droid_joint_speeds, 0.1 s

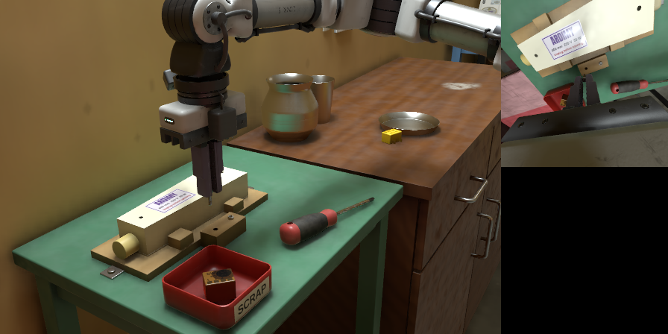R joints 20 100 -86 99 -80 92 -92, 680 259 873, -1 0 -100, -15 -99 1, 8. Torso joints 535. Base. Camera 243 770 1179, 54 -75 -39, -82 -57 -3

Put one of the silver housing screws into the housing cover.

[-0.47, -0.01, -0.02, -0.74, -0.09, 0.11, -1.23, 0.94, 0.000, 0.000, 0.000, 0.00]
